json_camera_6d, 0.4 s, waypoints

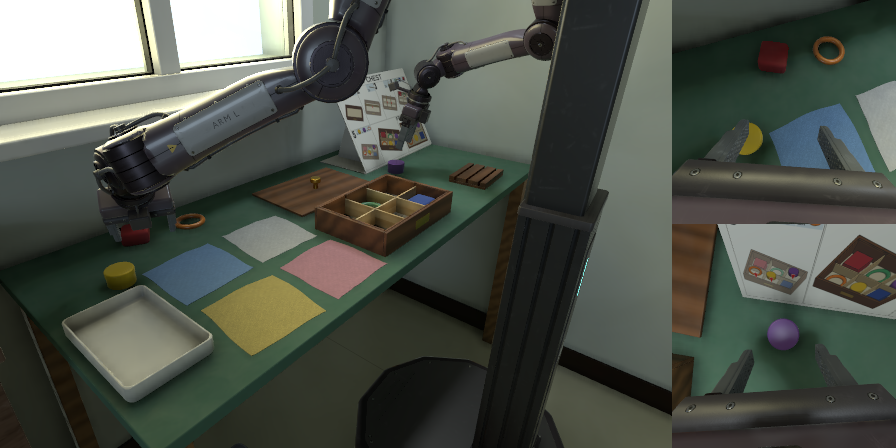R 210 -253 1348, -22 81 54, 44 -40 80, 75. L -360 10 826, -22 49 84, 92 -19 35, 85. Base. Camera 482, 0 -89 -45
{"right": {"position": [0.210, -0.253, 1.348], "rotation": [-0.867, -0.418, 0.271, 0.444, -0.403, 0.800], "gripper": 0.075}, "left": {"position": [-0.360, 0.010, 0.826], "rotation": [-0.333, -0.849, 0.411, 0.916, -0.187, 0.354], "gripper": 0.085}, "base": [0.000, 0.000, 0.000]}

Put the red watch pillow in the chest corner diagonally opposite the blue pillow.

{"right": {"position": [0.214, -0.254, 1.345], "rotation": [-0.866, -0.421, 0.269, 0.444, -0.403, 0.800], "gripper": 0.075}, "left": {"position": [-0.356, 0.009, 0.823], "rotation": [-0.333, -0.845, 0.418, 0.915, -0.183, 0.359], "gripper": 0.085}, "base": [0.023, 0.009, -0.001]}
